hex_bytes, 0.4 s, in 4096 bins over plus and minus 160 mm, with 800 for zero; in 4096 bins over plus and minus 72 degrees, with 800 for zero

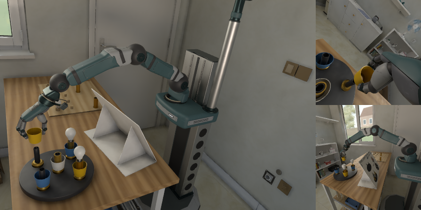R -426 607 815, 0 100 0, -82 0 -57, 47, tips 15 13 124, 21 75 125, 4 74 126. Base. Camera 796, 6 44 89, 99 -14 0

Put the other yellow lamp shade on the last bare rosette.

8097F587D800800800AB1800800800800800800800800800800800800
